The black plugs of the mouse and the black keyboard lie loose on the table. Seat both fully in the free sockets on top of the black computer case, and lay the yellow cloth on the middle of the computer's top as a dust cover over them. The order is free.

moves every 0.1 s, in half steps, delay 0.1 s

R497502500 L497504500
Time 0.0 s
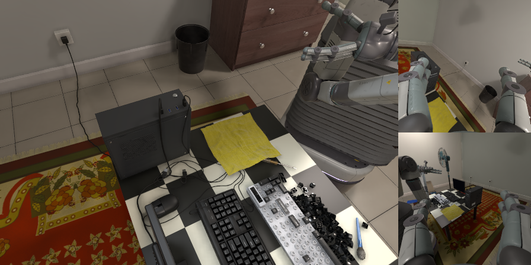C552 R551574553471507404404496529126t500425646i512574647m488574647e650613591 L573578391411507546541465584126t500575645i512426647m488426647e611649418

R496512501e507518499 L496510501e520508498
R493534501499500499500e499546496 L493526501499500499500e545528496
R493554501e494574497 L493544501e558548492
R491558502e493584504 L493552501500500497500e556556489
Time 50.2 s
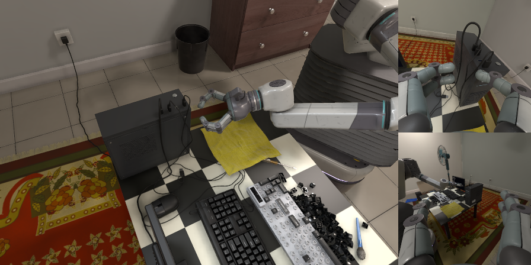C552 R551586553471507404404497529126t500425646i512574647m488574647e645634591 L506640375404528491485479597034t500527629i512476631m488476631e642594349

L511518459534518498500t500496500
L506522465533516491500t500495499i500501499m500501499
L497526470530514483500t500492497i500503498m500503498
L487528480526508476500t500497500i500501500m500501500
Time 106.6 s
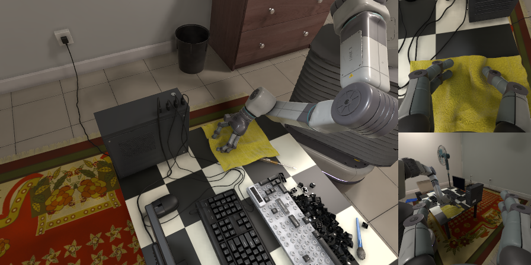C552 R551586553471507404404497529126t500425646i512574647m488574647e645634591 L529703395442577472470512595053t500541645i512473647m488470646e593600345

L499508499494504497500t500495500i500505500m500505500
L499508499494504497500i500505500m500504500
Lt500495500i500505500m500504500
L502508496497502497500i500505500m500504500
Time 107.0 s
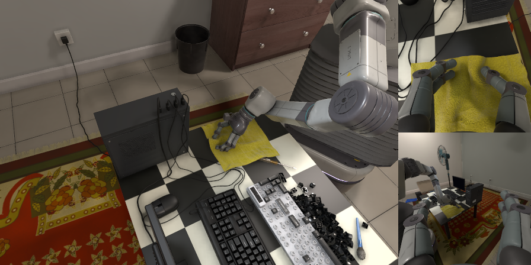C552 R551586553471507404404497529126t500425646i512574647m488574647e645634591 L528703395442576471472515595045t500539645i512478647m488475646e591599345

Lt500495500i500505500m500504500
Lt500495500i500505500m500504500
Li500505500m500504500
Lt500495500i500505500m500504500
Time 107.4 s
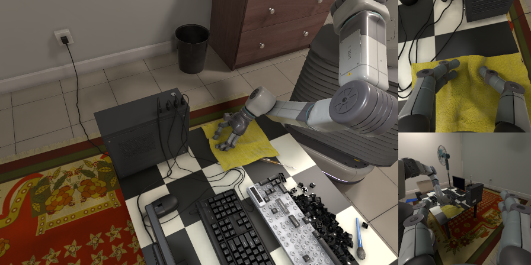C552 R551586553471507404404497529126t500425646i512574647m488574647e645634591 L529703395442577472473515595037t500536645i512484647m488479646e591599345

Li500505500m500504500
Lt500495500i500505500m500504500
Li500505500m500504500
Lt500496500i500505500m500504500
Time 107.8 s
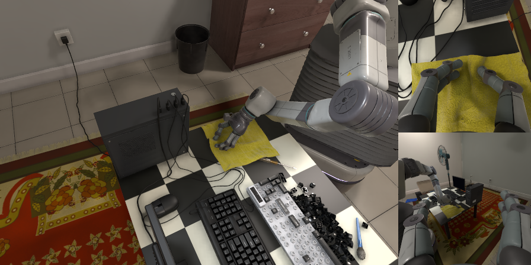C552 R551586553471507404404497529126t500425646i512574647m488574647e645634591 L529703395443577472473515595029t500532645i512489647m488484646e591599345

Lt500496500i500505500m500504500
Lt500496500i500505500m500504500
Lt500496500i500505500m500504500
Lt500496501i500505500m500504501
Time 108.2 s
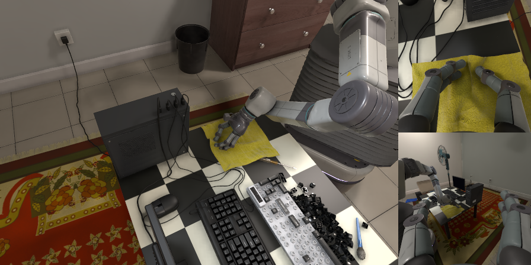C552 R551586553471507404404497529126t500425646i512574647m488574647e645634591 L529703395443577471473516595020t500528645i512495647m488487646e591599345

Lt500496500i500505499m500504500
Lt500496500i500503500m500505500
L497506500i500481500m500489499
L497500500t500504500i500478500m500481499
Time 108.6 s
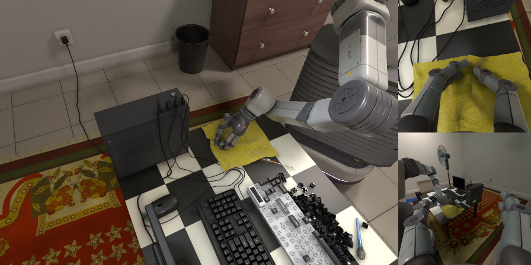C552 R551586553471507404404497529126t500425646i512574647m488574647e645634591 L529703395443577471473516595013t500524645i512499647m488488647e591598345

L500492500501496501500t500510500i500474500m500476498
L501488499507490505500t500515500i500476500m500477499
L500492500511486506500t500518500i500476500m500481500
L500502500514484506500t500519500i500476500m500483501
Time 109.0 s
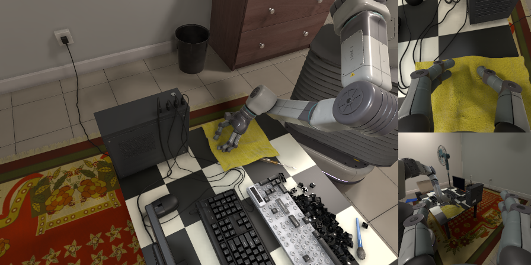C552 R551586553471507404404497529126t500425646i512574647m488574647e645634591 L529701395443577471469513594050t500534645i512471647m488464646e593598345

L500508500511486506500t500519500i500478500m500483501
L499508499506492503500t500519500i500479500m500482501
Lt500517500i500480499m500482500
Lt500519500i500481499m500485500
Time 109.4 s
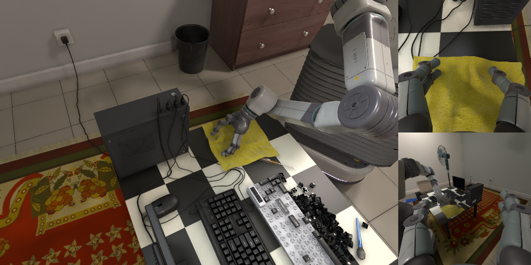C552 R551586553471507404404497529126t500425646i512574647m488574647e645634591 L529701395443577471461506592096t500557646i512444647m488444647e597600345

Li500488500m500488500
Lt500508500i500491499m500490499
Lt500506499i500496500
L500504500t500503500
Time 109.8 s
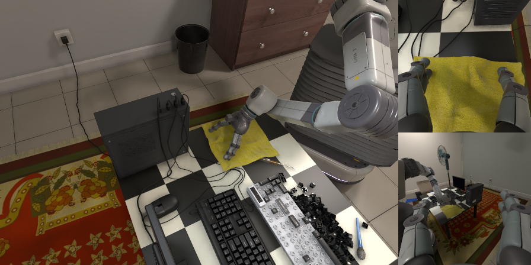C552 R551586553471507404404497529126t500425646i512574647m488574647e645634591 L529701395443577471461506592126t500573646i512428647m488428647e597600345

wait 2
Lt500499500
hold
Lt500502499i500498499m500497499
Lt500508495i500492495m500492495
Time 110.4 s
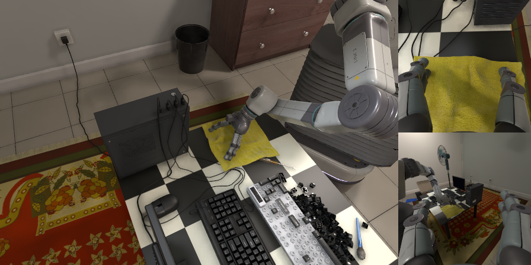C552 R551586553471507404404497529126t500425646i512574647m488574647e645634591 L529701395443577471461506592126t500575646i512426647m488426646e597600345

Lt500513492i500487492m500487492
Lt500517488i500482489m500483489
Lt500519485i500480487m500480487
Lt500516487i500482489m500482489
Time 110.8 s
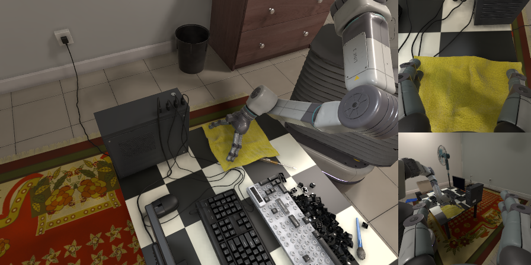C552 R551586553471507404404497529126t500425646i512574647m488574647e645634591 L529701395443577471461506592126t500589637i512412638m488413638e597600345

Lt500510491i500489492m500488492
Li500495496
hold
Lt500498502i500502501m500502502
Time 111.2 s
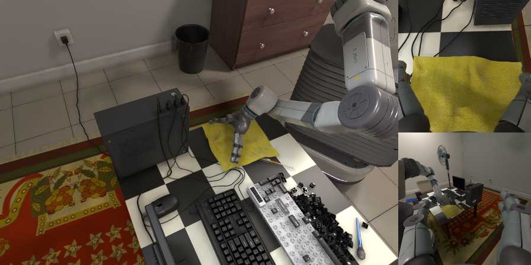C552 R551586553471507404404497529126t500425646i512574647m488574647e645634591 L529701395443577471461506592126t500602626i512398629m488398629e597600345

L493510498t500495505i500509505m500506504
L487514495503500500500i500506503
L487516495t500495504i500506503
L494518497t500494505i500504502m500504502
L497516500i500503502m500505502
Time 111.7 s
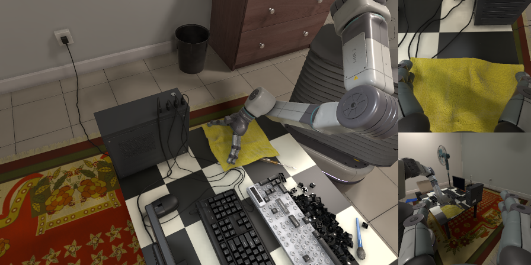C552 R551586553471507404404497529126t500425646i512574647m488574647e645634591 L528703394443577472461505592126t500597630i512406634m488404633e596601345

L500516500m500505502
L499512501t500496503i500504503m500502502
L500512500t500499500i500500501m500501501
L499510499
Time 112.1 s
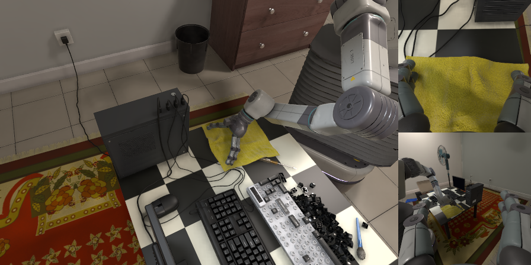C552 R551586553471507404404497529126t500425646i512574647m488574647e645634591 L528705394443577472461505592126t500592634i512409636m488409635e595602345

L497510500i500499499
hold
L500510500
Lt500502499i500501501m500500499
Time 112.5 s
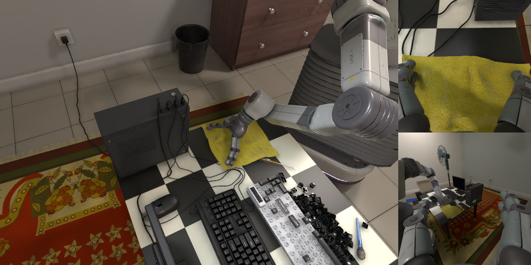C552 R551586553471507404404497529126t500425646i512574647m488574647e645634591 L528706394442577472461504592126t500592634i512410636m488408635e595603345

Lt500497502i500505503m500503502
Lt500491505i500510505m500508504
Lt500487507i500512506m500511506
Lt500489506i500508504m500510505
Lt500492505m500508504
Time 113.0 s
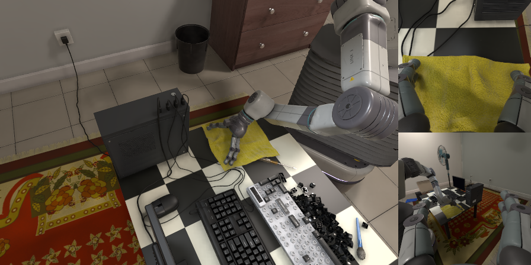C552 R551586553471507404404497529126t500425646i512574647m488574647e645634591 L528706394442577472461504592126t500590635i512417640m488410635e595603345

Lt500494504i500500501m500506504
Lt500494504i500500501
L500510497t500484508i500508503m500513507
L500508497t500475510i500517505m500521509
L501508499t500474510i500517505m500522509
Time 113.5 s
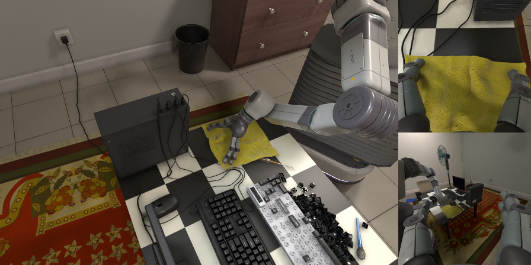C552 R551586553471507404404497529126t500425646i512574647m488574647e645634591 L528706395442577473461503592126t500586638i512424644m488413638e595603345

L503510497t500472510i500517506m500524510
L503512494t500475509i500513505m500522509
L505514493t500471508i500516505m500527510
L505516493t500472507i500514503m500526509
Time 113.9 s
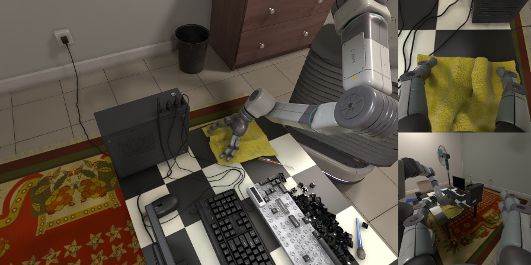C552 R551586553471507404404497529126t500425646i512574647m488574647e645634591 L528704395442576473461503592117t500569646i512443650m488426645e596602345

L505516493t500473505i500512501m500525507
L505518493t500476502i500510499m500525505
Lt500479500m500523503
L505518493t500481498i500506498m500524502
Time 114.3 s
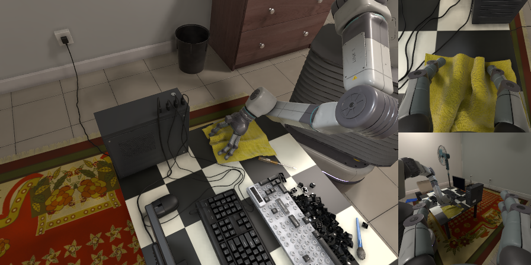C552 R551586553471507404404497529126t500425646i512574647m488574647e645634591 L528703395441576472461504592088t500551651i512458652m488436649e596602345

L504518496499500496500t500482496i500506497m500525500
L503518497t500483495i500508496m500526499
L501516499500500497500t500480492i500514494m500533495
Lt500476490i500523493m500543493e510504499
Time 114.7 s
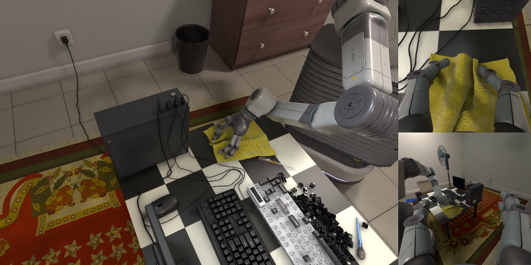C552 R551586553471507404404497529126t500425646i512574647m488574647e645634591 L529703394443576470461507592060t500532647i512466648m488444648e595601345

Lt500478491i500522494m500542493
L500514503506500500500t500483493i500519495m500536493
Lt500487496i500514496m500528494
R496504498 L499512501t500491498i500512497m500520496
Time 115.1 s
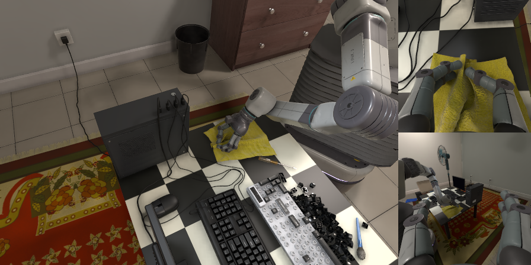C552 R551586553471507405404497529126t500425646i512574647m488574647e645634591 L529704394443576470462508592005t500508637i512490641m488480642e595602345

L499510501503502500500t500492499i500509498m500515498
Lt500492498i500510498m500511499
L500510500500502500500t500491497i500511497m500510499
L497510500t500490496i500513496m500511498
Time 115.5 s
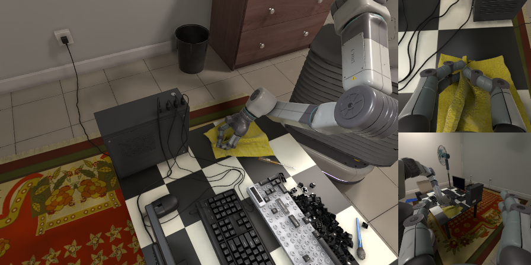C552 R551586553471507405404496529126t500425646i512574647m488574647e645634591 L529704395442577471463507593000t500505639i512493642m488492641e595602345

L497510500t500488495i500513495m500512497
L497510500501502499500t500488494i500514494
Lt500487493i500515494m500513496
L497510500499502499500t500486492i500515493
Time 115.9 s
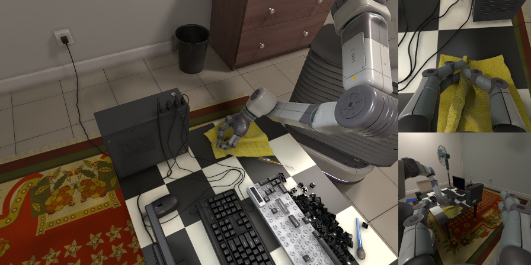C552 R551586553471507404404497529126t500425646i512574647m488574647e645634591 L529703395443577471464507593000t500505640i512494644m488493642e595601345

hold
L496510501499502499500i500515493m500513495
Lt500485492
L497510500500502500500
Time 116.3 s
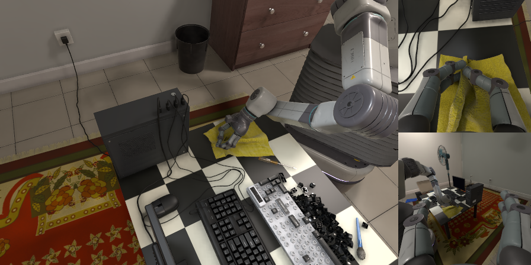C552 R551586553471507404404497529126t500425646i512574647m488574647e645634591 L529703395443577471465509593000t500505640i512495644m488493643e595601345

L497508500500502500500m500514495
L497508500499502499500i500516492
L497508500499504499500
Lt500484491
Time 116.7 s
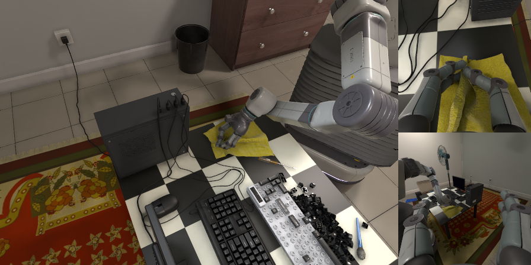C552 R551586553471507404404497529126t500425646i512574647m488574647e645634591 L529703395443577471466510594000t500505641i512495645m488493643e594600345

L497508500499502499500m500514494
L497508500499502499500
L496508498499504499500
L497508497497504500500
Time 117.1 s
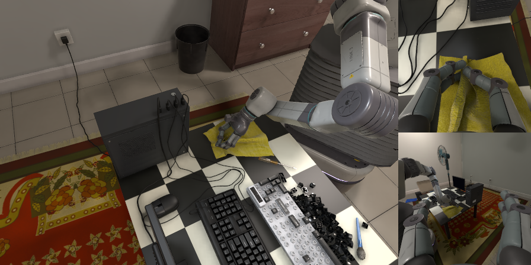C552 R551586553471507404404497529126t500425646i512574647m488574647e645634591 L529703395443577471468511594000t500505641i512495645m488493643e593600345

L497508500497504500500
L497508500497504497500
L497508500497504497500
L499508499496504498500m500514494
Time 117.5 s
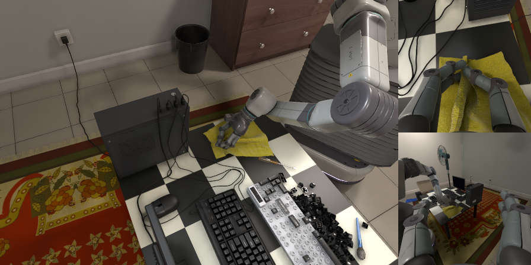C552 R551586553471507404404497529126t500425646i512574647m488574647e645634591 L529703395443577472471514595000t500505641i512495645m488494643e592599345

L499506499496504498500
L497506497497504497500
R497502500 L497506497497504497500i500517492
L499506499496506498500
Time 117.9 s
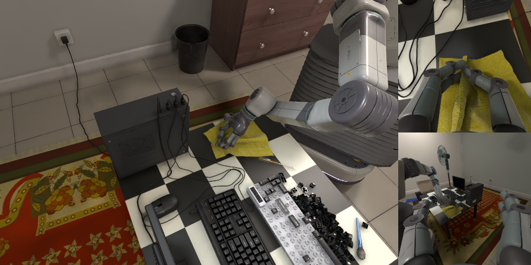C552 R551586553471507404404497529126t500425646i512574647m488574647e645634591 L529703395443577471474516595000t500505641i512495645m488494644e591599345

L499506499496506498500
L499506499496504498500t500483490m500514493
hold
L499506499499502499500
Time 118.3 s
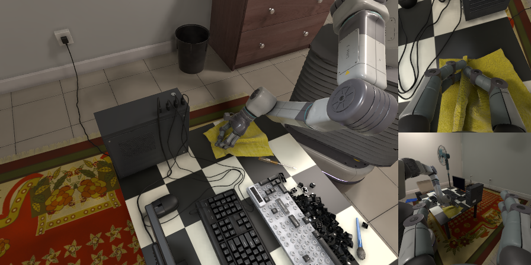C552 R551586553471507404404497529126t500425646i512574647m488574647e645634591 L529703395442577471477519596000t500505641i512495645m488494644e589598345

hold
hold
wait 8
L503486500501498501500
L507466502
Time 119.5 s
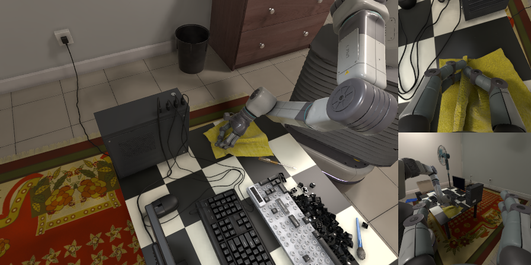C552 R551586553471507404404497529126t500425646i512574647m488574647e645634591 L529703395443577471478519596000t500505641i512495645m488494644e589597345

L513452502503496500500t500485492i500515492m500513494
L517450501504494502500t500490496i500510495m500508497
L515458502503494503500t500496499i500506497m500504499
L513468502503496503500
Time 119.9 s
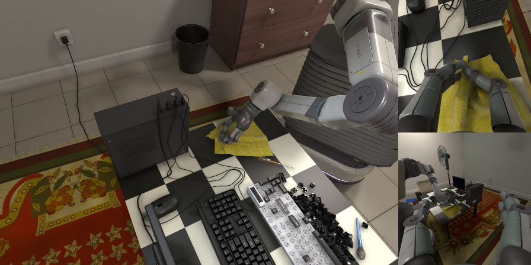C552 R551586553471507404404497529126t500425646i512574647m488574647e645634591 L532694395443577471475517595000t500505642i512495645m488494644e598594343

L506484500t500495498i500507497
L501498499m500505498
hold
hold
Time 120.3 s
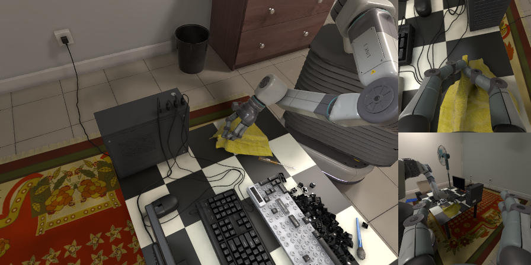C552 R551586553471507404404497529126t500425646i512574647m488574647e645634591 L534689395442576471473515595000t500506642i512495646m488493645e603593342

hold
R499498499 L497500500
R499484499e511484500 L496488501e502486496
R500468497501500501500e514460495 L496474501501500501500e497470494
R503452497e517440489 L499460501e492456491
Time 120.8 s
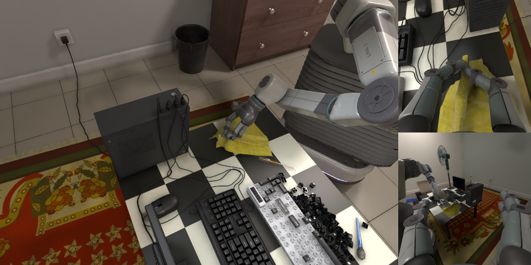C552 R551584553471507404404497529126t500425646i512574647m488574647e645633591 L534688396442576471473515595000t500506642i512495646m488493645e603592342

R500450497501500501500e518436487 L501454499e492452491
R497448500e515434486 L499448501e495450491
R496458498e516438488 L497456500e490452493
R496462501e519440488 L497462500e487452495
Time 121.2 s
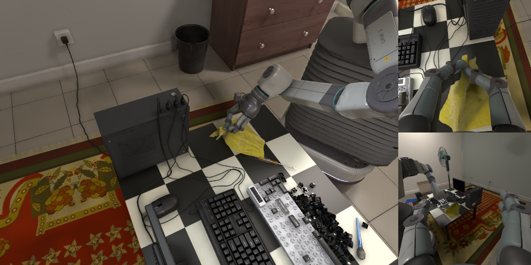C552 R552572553471507405404495528126t500425646i512574647m488574647e646619588 L534677396441576472473514595000t500506642i512495646m488493645e602582340

R496464501e519442488 L497466500e487452495
R496462501e518442487 L497464500e487452495
R494462500e518442487 L497462500e486448497
R496462498e516442488 L500462500e485446498
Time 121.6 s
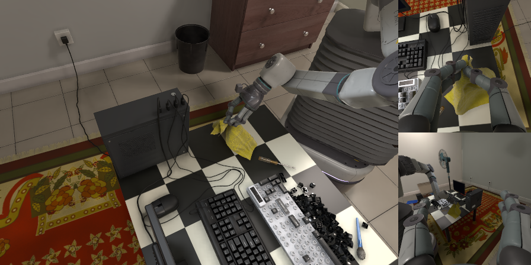C552 R552563553471507405404495529126t500425646i512574647m488574647e648605584 L533667396441576472473515595000t500506642i512495646m488493645e598572339

R496466501e516444488 L500466500e483446499
R496468501e518444487 L499466501e479442501
R496468501e518444487 L499466499e472438505
R494464500e515442486 L500464500e460424510
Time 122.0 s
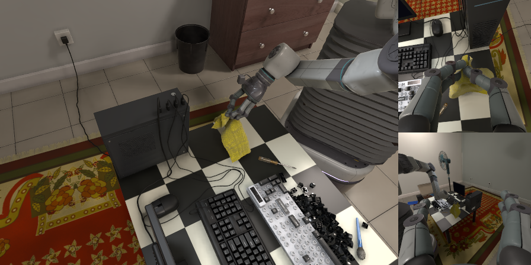C552 R552555553471507405404495529126t500425646i512574647m488574647e649592581 L533659396441576472473515595000t500506642i512495646m488493645e593561340

R494468500500500497500e513446485 L500466500500500497500e451418515
R493474501e513448485 L499470499e461428514
R494482503e515452484 L499480499e500466503
R494490503e513470488 L497490500e517496495
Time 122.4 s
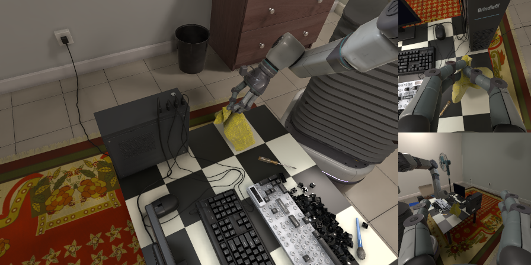C552 R552547553471507404404496528126t500425646i512574647m488574647e649579577 L534651396442576472473515595000t500506642i512495646m488493645e584545343

R494502500499500499500e512494495 L501504501500500497500e506500500
R493510501 Le490492504
hold
hold
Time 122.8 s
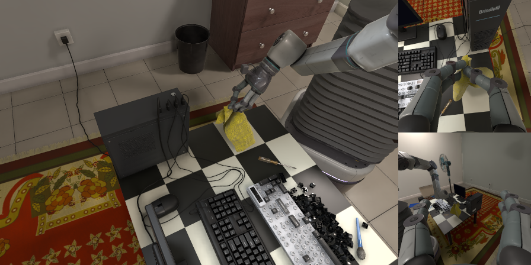C552 R551546553472507404404497528126t500425646i512574647m488574647e649574574 L534649395443577472473515595000t500506642i512495646m488493645e587545342

hold
hold
hold
hold
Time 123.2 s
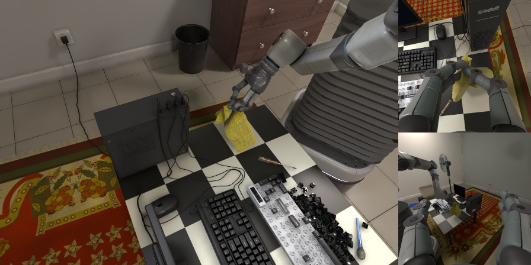C552 R551546553471507404404497528126t500425646i512574647m488574647e649574574 L534649395443577472473515595000t500506642i512495646m488493645e587544342

hold
hold
hold
hold
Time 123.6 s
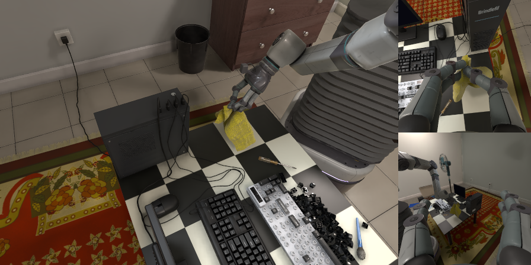C552 R551546553471507404404497528126t500425646i512574647m488574647e649574574 L534649395443577472473515595000t500506642i512495646m488493645e587545342

hold
hold
hold
hold
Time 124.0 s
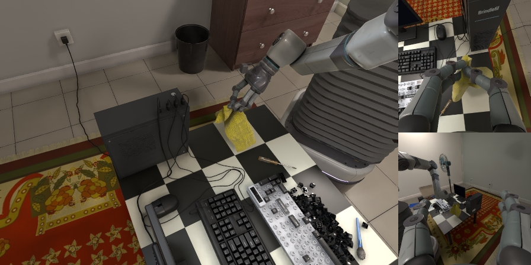C552 R551546553472507404404497528126t500425646i512574647m488574647e649574574 L534649395443577472473515595000t500506642i512495646m488493645e587544342

hold
hold
L497504500
hold
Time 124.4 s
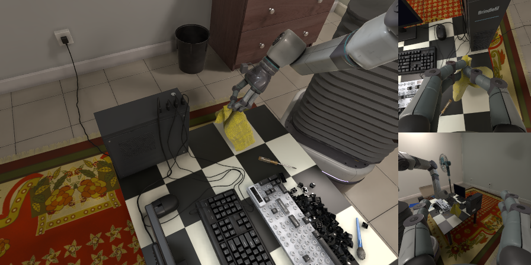C552 R551546553472507404404497528126t500425646i512574647m488574647e649574574 L534649395443577472473515595000t500506642i512495646m488493645e587544342

hold
hold
hold
hold
hold
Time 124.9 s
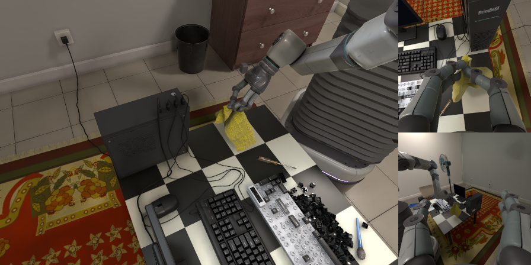C552 R551546553472507404404497528126t500425646i512574647m488574647e649574574 L534649395443577472473515595000t500506642i512495646m488493645e587544342

hold
hold
hold
L489484502503492500500
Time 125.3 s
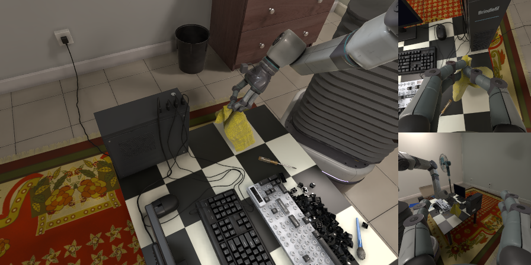C552 R551546553472507404404497528126t500425646i512574647m488574647e649574574 L534649395443577472473515595000t500506642i512495646m488493645e586544342

L481462506506486503500e444428525
L475444512508482503500t500493497i500508496m500507497e416386548
L471436513511478503500t500495498i500507497m500506498e421374556
Re513502502 L466424513513474502500t500493497i500509496e448376553
